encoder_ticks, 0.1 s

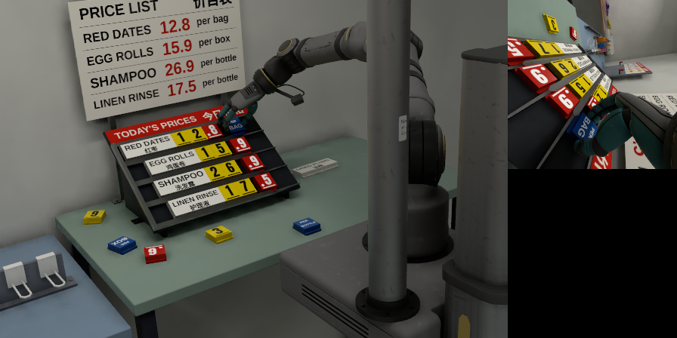R joints 44 56 53 68 9 52 -123, 639 -9 158, 56 8 -82, -5 100 7, 38, tips 12 10 104, 18 61 105, 3 61 105. Torso joints 511. Base. Camera -639 706 574, 81 -48 -34, -53 -84 -7
2550,2682,2656,2817,2150,2639,653,38,12,10,104,18,61,105,3,61,105,511,0,0,2048

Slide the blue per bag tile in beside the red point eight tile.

2555,2755,2694,2745,2181,2731,605,41,12,8,104,18,63,105,3,63,105,511,0,0,2048
